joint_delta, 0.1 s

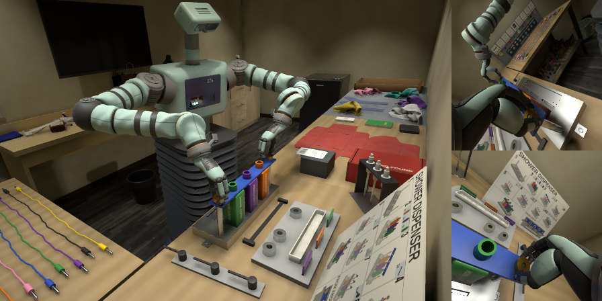R joints 63 75 -60 106 74 -73 81, 552 -305 154, 0 0 -100, 100 -10 0, 20, tips 12 23 104, 20 57 106, 4 55 105. L joints 76 38 -63 91 114 -69 -10, 476 -14 154, 0 -1 -100, 1 100 -1, 18, tips 19 -24 104, 21 -54 104, 4 -56 105. Torso joints 256. Base. Camera 1030 -656 544, -71 58 -40, 65 76 -6

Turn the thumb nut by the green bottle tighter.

R506494496503497468553485t503530487i498482494m501487495 L501489506476531474452485t486471486i498510497m501514494 B500500500
